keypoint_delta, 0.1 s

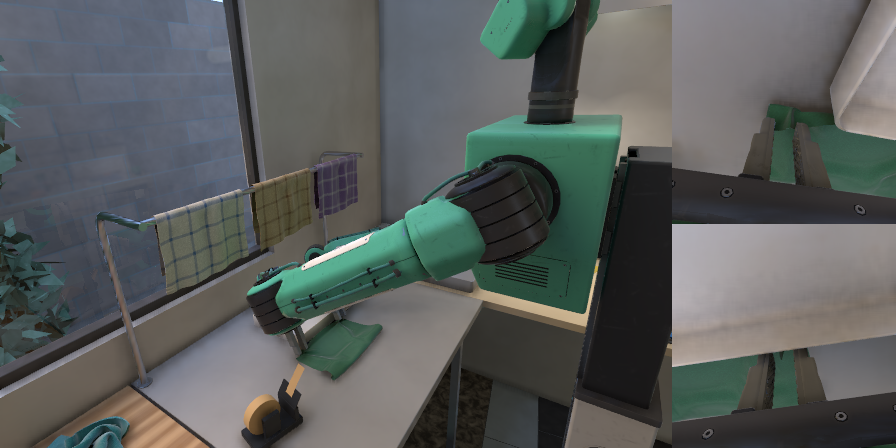R -23 698 1053, 33 92 -23, 58 0 82, 18. L -139 696 890, 32 92 -23, 58 0 82, 18. Base. Camera 730, -2 34 94, 100 5 0

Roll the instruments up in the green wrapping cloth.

R508485494482508508488507515 L507484494487508514482508506 B500500500
